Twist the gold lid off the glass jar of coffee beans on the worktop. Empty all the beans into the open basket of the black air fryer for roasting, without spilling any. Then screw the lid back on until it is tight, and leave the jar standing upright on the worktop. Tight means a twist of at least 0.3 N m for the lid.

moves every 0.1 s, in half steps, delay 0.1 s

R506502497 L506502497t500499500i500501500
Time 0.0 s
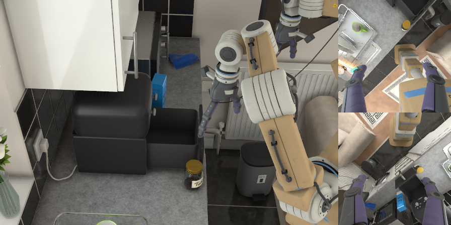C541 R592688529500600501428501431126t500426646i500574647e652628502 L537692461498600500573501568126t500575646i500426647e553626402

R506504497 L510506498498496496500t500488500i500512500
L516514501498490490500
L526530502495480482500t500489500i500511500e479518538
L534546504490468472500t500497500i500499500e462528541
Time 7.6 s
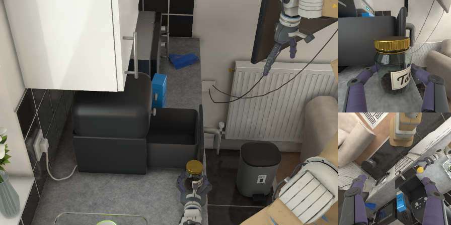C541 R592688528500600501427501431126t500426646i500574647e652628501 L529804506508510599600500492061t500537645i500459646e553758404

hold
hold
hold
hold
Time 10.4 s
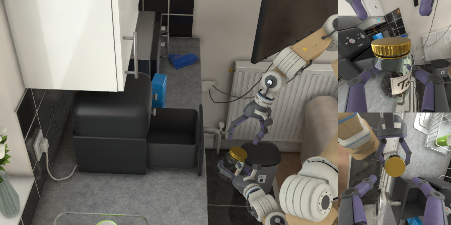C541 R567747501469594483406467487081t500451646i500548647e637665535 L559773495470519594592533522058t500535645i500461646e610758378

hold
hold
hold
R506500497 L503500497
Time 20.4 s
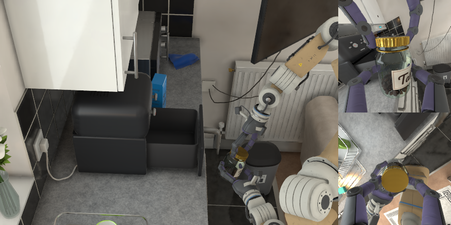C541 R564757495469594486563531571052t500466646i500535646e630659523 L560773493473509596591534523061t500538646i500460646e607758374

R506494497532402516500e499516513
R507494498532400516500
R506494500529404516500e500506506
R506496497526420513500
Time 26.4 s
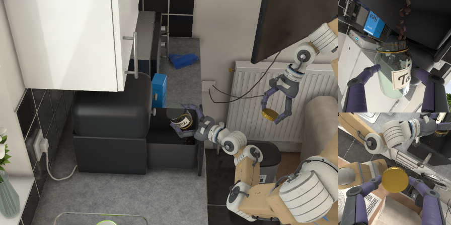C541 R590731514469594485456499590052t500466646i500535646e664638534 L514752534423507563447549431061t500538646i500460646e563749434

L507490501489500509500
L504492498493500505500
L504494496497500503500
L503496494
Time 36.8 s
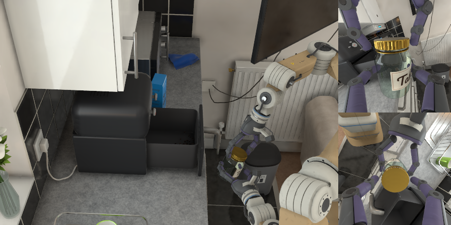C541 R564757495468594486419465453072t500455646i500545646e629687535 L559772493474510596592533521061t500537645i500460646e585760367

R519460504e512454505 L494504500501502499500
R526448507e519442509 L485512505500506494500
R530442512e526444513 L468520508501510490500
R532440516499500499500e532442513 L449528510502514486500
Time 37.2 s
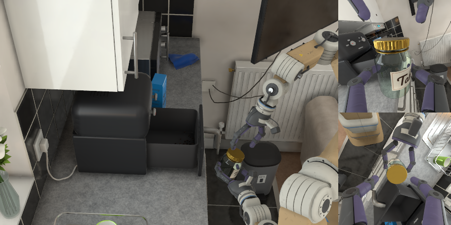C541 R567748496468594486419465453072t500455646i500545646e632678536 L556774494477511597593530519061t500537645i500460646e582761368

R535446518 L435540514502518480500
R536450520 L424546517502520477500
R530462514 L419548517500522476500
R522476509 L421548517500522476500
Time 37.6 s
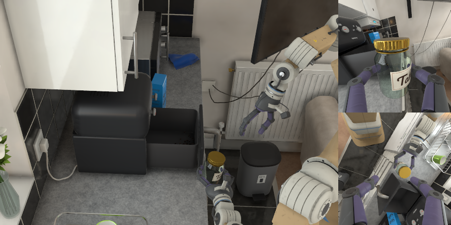C541 R574737501468594485419465454072t500455646i500545646e640667540 L541784497492511599599515506061t500537645i500460646e566760372

R511490502 L437546512501516482500
R507496498 L451544509499512486500
L472542507500508492500
L489540503498504496500
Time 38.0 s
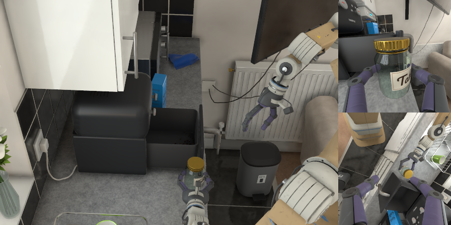C541 R575734502469594485418465454072t500455646i500545646e642666541 L528794500506510599600502494061t500537645i500460646e551757384

L500536500499502499500
L504530498
L504522498
R506500497 L507512498
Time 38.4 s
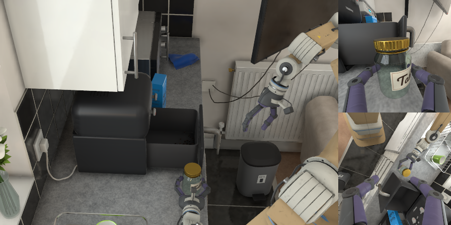C541 R575734502469594485418466454072t500455646i500545646e642665541 L527803501507510599600500493061t500537645i500460646e549757392

L506506497
L506502497
hold
hold
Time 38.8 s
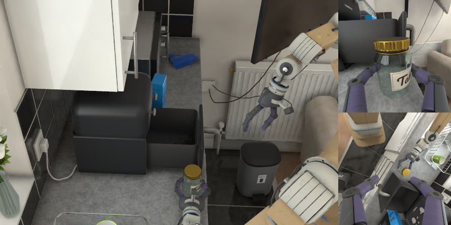C541 R575734501469594485418466454072t500455646i500545646e642665541 L527804501507509599600501493061t500537645i500460646e549757393

hold
hold
R507500498
R508500500
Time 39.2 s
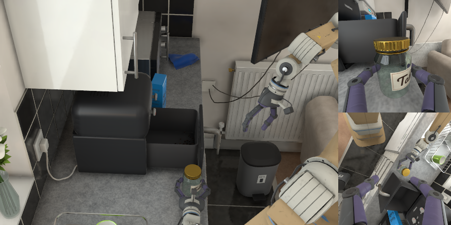C541 R575735501469594485418466454072t500455646i500545646e642666541 L527804501507509599600501493061t500537645i500460646e549757394

hold
hold
hold
L504496498500500500500
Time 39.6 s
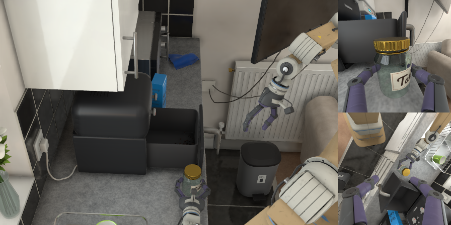C541 R576735502469594485418466454072t500455646i500545646e642666541 L527804501507510599600501493061t500537645i500460646e549757394

hold
hold
hold
L506494497
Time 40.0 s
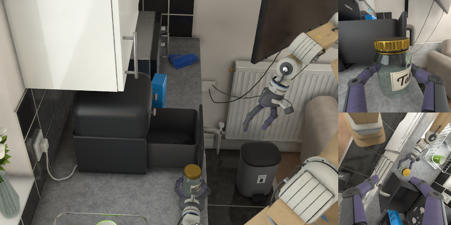C541 R575735502469594485418466454072t500455646i500545646e642666541 L527804501507509599600501493061t500537645i500460646e549757394

hold
hold
hold
hold
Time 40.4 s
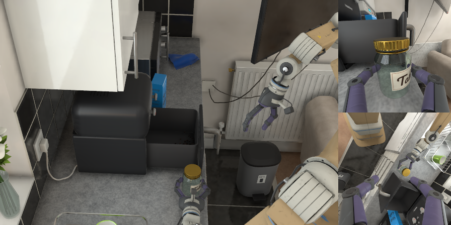C541 R575735502469594485418466454072t500455646i500545646e642666541 L527804501507510599600501493061t500537645i500460646e549757393

Lt500485497i500525495
Lt500501500i500501500
Lt500502500i500498500
Lt500504500i500496500
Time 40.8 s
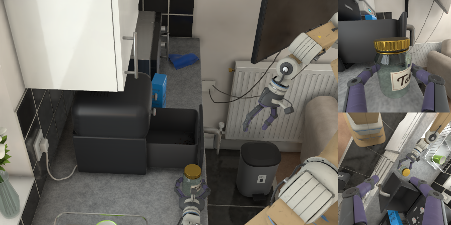C541 R575735502469594485418466454072t500455646i500545646e643666541 L527804501507509599600501493064t500539645i500458647e549757393

Lt500511500i500490500
Lt500513500i500489500
Lt500508500i500494500
Li500499500
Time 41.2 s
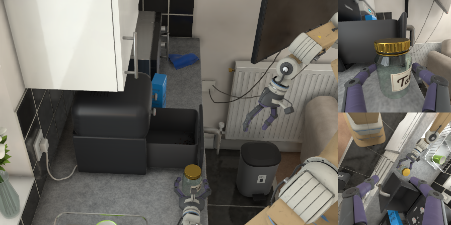C541 R575735502469594485418466454072t500455646i500545646e642666541 L527804501507509599600501493086t500551646i500448647e549757393

L505498494i500502500
L505500486
L503498470
L501492455
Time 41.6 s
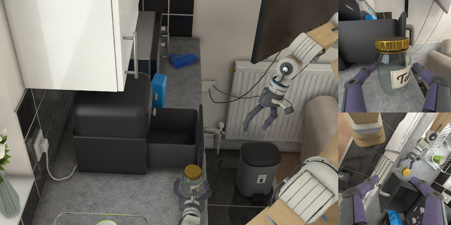C541 R575735502469594485418466454072t500455646i500545646e642666541 L527804499507510599600501493084t500551646i500450647e549757392

L501480449
L501468449500500500500
L501456455
L503446462
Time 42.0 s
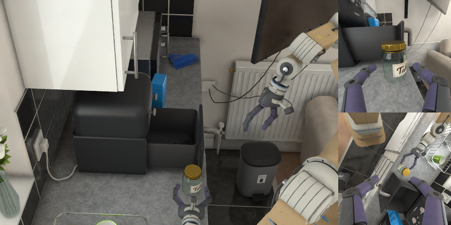C541 R575735502469594485418466454072t500455646i500545646e643666541 L526798487507510599600501493084t500551646i500450647e550755377

L503450470
L503464479
L504478487
L504488496
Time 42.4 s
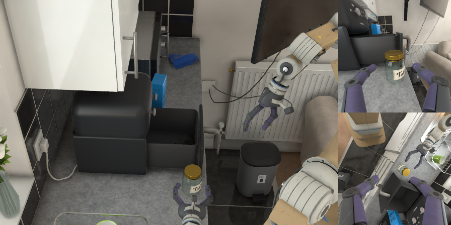C541 R575735502469594485418466454072t500455646i500545646e643666541 L525790482507510599600500493084t500551646i500450647e550753370

hold
L504498498
hold
hold
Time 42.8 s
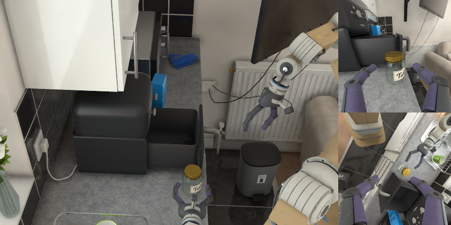C541 R575735502469594485418466454072t500455646i500545646e643666541 L525789482507510599600500493084t500551646i500450647e550753369

hold
L504500501
hold
L506498500
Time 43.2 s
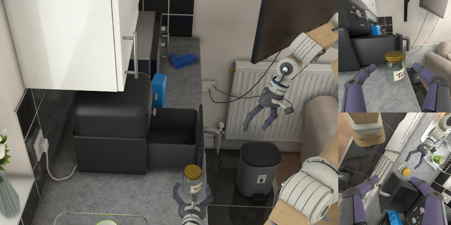C541 R575735502469594485418466454072t500455646i500545646e643666541 L525790482507510599600500493084t500551646i500450647e550753369

hold
hold
hold
hold
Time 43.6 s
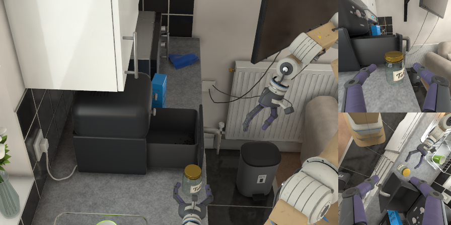C541 R575735502469594485418466454072t500455646i500545646e643666541 L526790483507510599600500493084t500551646i500450647e551753369

hold
hold
hold
hold
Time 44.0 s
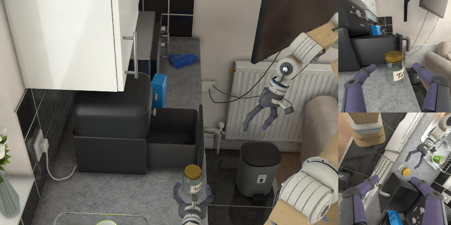C541 R575735502469594485418466454072t500455646i500545646e643666541 L526790483507510599600500493084t500551646i500450647e551753369

hold
hold
hold
hold
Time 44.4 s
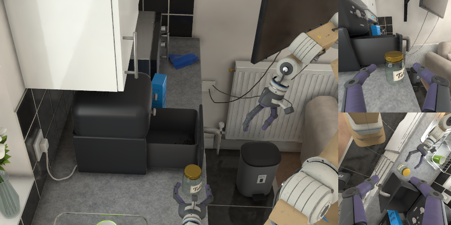C541 R575735502469594485418466454072t500455646i500545646e643666541 L526790483507510599600500493084t500551646i500450647e551753369

hold
hold
hold
hold
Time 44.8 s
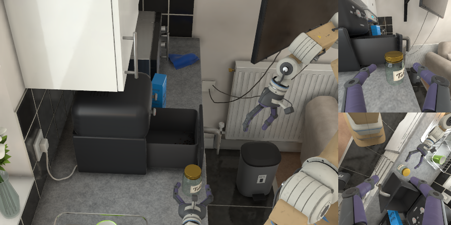C541 R575735502469594485418466454072t500455646i500545646e643666541 L526790483507510599600500493084t500551646i500450647e551753369

done
